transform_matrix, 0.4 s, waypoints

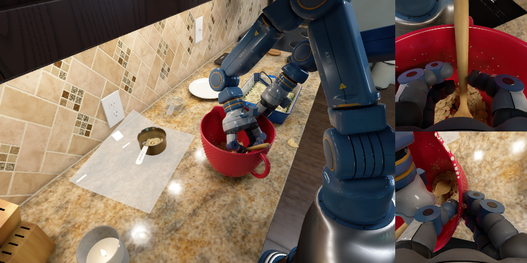R 166 430 1058, -31 41 -86, 92 -9 -38, 1, tips 0 -13 116, 15 11 120, -16 11 120. L 39 407 1026, -46 -63 -63, -86 49 14, 18, tips 0 21 108, 15 -19 109, -15 -20 110. Camera -435 306 1491, 65 37 -66, 50 -86 1
right matrix: 0.235 0.920 -0.314 0.166 0.909 -0.093 0.407 0.430 0.345 -0.381 -0.858 1.058; gripper: 0.001; thumb: 0.000 -0.013 0.116; index: 0.015 0.011 0.120; middle: -0.016 0.011 0.120
left matrix: -0.218 -0.859 -0.464 0.039 -0.603 0.492 -0.628 0.407 0.767 0.143 -0.625 1.026; gripper: 0.018; thumb: 0.000 0.021 0.108; index: 0.015 -0.019 0.109; middle: -0.015 -0.020 0.110

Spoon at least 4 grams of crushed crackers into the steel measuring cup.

right matrix: 0.234 0.920 -0.316 0.166 0.909 -0.092 0.406 0.430 0.344 -0.382 -0.858 1.058; gripper: 0.000; thumb: 0.000 -0.007 0.113; index: 0.016 0.008 0.119; middle: -0.016 0.008 0.119
left matrix: -0.238 -0.835 -0.496 0.036 -0.601 0.528 -0.601 0.409 0.763 0.155 -0.628 1.027; index: 0.015 -0.020 0.109
